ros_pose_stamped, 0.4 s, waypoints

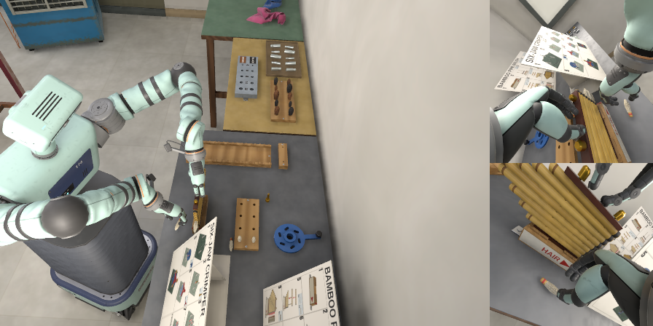R 457 61 53, 0 3 -100, 99 11 0, 24, tips 12 21 104, 17 58 105, 4 58 105. L 512 134 172, -4 4 -100, -64 76 6, 20, tips 13 -22 105, 18 -54 105, 4 -57 105. Base. Camera 837 -374 1063, -20 59 -78, 93 37 5
right_pose: {position: {x: 0.4565, y: 0.0613, z: 0.0532}, orientation: {x: -0.669, y: -0.743, z: -0.009, w: 0.010}}
right_gripper: {position: 0.0241}
right_thumb: {thumb_x: 0.0124, thumb_y: 0.0210, thumb_z: 0.1041}
right_index: {index_x: 0.0173, index_y: 0.0576, index_z: 0.1052}
right_middle: {middle_x: 0.0038, middle_y: 0.0579, middle_z: 0.1050}
left_pose: {position: {x: 0.5115, y: 0.1339, z: 0.1717}, orientation: {x: 0.343, y: -0.939, z: -0.025, w: 0.012}}
left_gripper: {position: 0.0205}
left_thumb: {thumb_x: 0.0130, thumb_y: -0.0222, thumb_z: 0.1046}
left_index: {index_x: 0.0178, index_y: -0.0539, index_z: 0.1049}
left_middle: {middle_x: 0.0038, middle_y: -0.0566, middle_z: 0.1050}
base: {forward: 0.0000, left: 0.0000, turn_left: 0.000}

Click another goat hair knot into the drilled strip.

right_pose: {position: {x: 0.4567, y: 0.0610, z: 0.0301}, orientation: {x: -0.666, y: -0.746, z: -0.008, w: 0.015}}
right_thumb: {thumb_x: 0.0126, thumb_y: 0.0216, thumb_z: 0.1045}
right_index: {index_x: 0.0173, index_y: 0.0577, index_z: 0.1052}
right_middle: {middle_x: 0.0039, middle_y: 0.0580, middle_z: 0.1049}
left_pose: {position: {x: 0.5115, y: 0.1349, z: 0.1642}, orientation: {x: 0.342, y: -0.939, z: -0.033, w: 0.013}}
left_gripper: {position: 0.0256}
left_thumb: {thumb_x: 0.0131, thumb_y: -0.0213, thumb_z: 0.1045}
left_index: {index_x: 0.0178, index_y: -0.0640, index_z: 0.1069}
left_middle: {middle_x: 0.0038, middle_y: -0.0566, middle_z: 0.1049}
base: {forward: 0.0000, left: 0.0001, turn_left: 0.000}
